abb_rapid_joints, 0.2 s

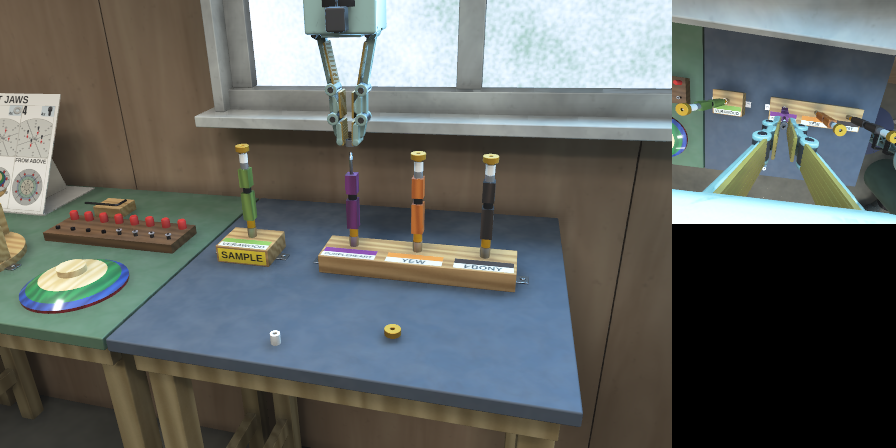R joints 16 37 92 0 51 75, 820 -221 257, 0 1 -100, -100 1 0, 14. Torso joints 156. Base. Camera 562 721 515, 27 -87 -41, -96 -28 -5
MoveAbsJ [15.8,36.8,92.2,0.5,50.8,74.8], vmax, fine, tool0;
g_MoveTo 13.7;
Set_torso [155.6];
Set_base [0.0,0.0,0.0];

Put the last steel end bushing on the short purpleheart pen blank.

MoveAbsJ [15.6,36.9,92.2,0.0,50.9,75.2], vmax, fine, tool0;
g_MoveTo 9.0;
Set_base [0.1,0.0,0.0];
